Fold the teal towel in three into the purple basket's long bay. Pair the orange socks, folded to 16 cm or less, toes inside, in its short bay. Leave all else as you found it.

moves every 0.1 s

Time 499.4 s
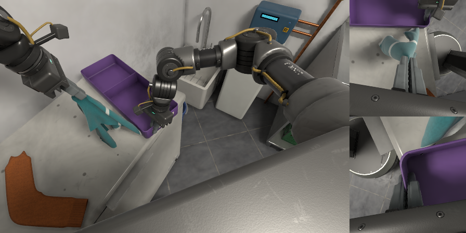C557 R478652332476594475428500569003e553572353 L437589326527595515556497417002e378500272

L497493499
L497492500
L497492500
L498494499
L498495499
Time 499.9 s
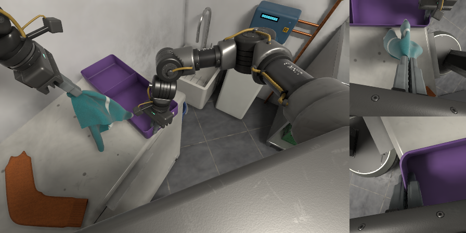C557 R478653332477594476428500569003e553572353 L436585326527595516556498417002e377498271

L497495500
L497494500
L497494500
L497494499
L497494499
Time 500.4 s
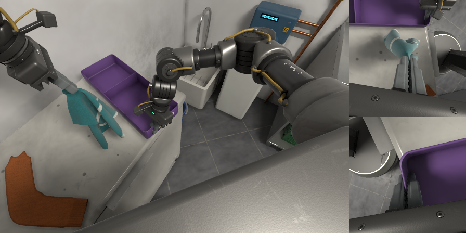C557 R478653332477594476428500569003e553572353 L434583326527595516556498417002e377497269

L498494499
L498494500
L498494500
L497494500
L497494499
